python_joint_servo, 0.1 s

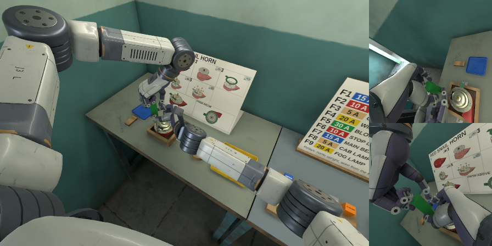R joints 52 -6 -83 72 -8 -25 141, 521 334 164, -5 95 -31, 100 5 0, 11, tips 15 28 124, 15 63 126, 6 45 62, -11 43 55, -22 42 50. L joints 105 41 -119 89 95 -108 167, 521 340 207, 0 0 -100, 57 -82 0, 24, tips 16 -20 124, 15 -74 125, 6 -44 74, -10 -40 66, -21 -39 59. Torso joints 775. Base. Head 24 48. Camera 122 33 645, 61 27 -74, 41 -91 0
right.servo_j([0.912, -0.110, -1.444, 1.260, -0.133, -0.441, 2.456])
right.gripper.move(0.011)
right.move_thumb(0.015, 0.028, 0.124)
right.move_index(0.015, 0.063, 0.126)
right.move_middle(0.006, 0.045, 0.062)
right.move_ring(-0.011, 0.043, 0.055)
right.move_little(-0.022, 0.042, 0.050)
left.servo_j([1.840, 0.719, -2.081, 1.546, 1.650, -1.888, 2.919])
left.gripper.move(0.024)
left.move_thumb(0.016, -0.020, 0.124)
left.move_index(0.015, -0.074, 0.125)
left.move_middle(0.006, -0.044, 0.074)
left.move_ring(-0.010, -0.040, 0.066)
left.move_little(-0.021, -0.039, 0.059)
torso.move(0.775)
base.move(0.000, 0.000, 0.000)
head.move(0.420, 0.838)

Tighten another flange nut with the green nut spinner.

right.servo_j([0.912, -0.110, -1.445, 1.261, -0.133, -0.442, 2.456])
right.gripper.move(0.000)
right.move_thumb(0.016, 0.040, 0.121)
right.move_index(0.016, 0.052, 0.123)
right.move_ring(-0.011, 0.044, 0.055)
right.move_little(-0.021, 0.041, 0.051)
left.servo_j([1.840, 0.721, -2.081, 1.548, 1.648, -1.887, 2.917])
left.gripper.move(0.021)
left.move_thumb(0.016, -0.023, 0.124)
left.move_index(0.015, -0.070, 0.125)
left.move_ring(-0.010, -0.039, 0.066)
head.move(0.418, 0.837)
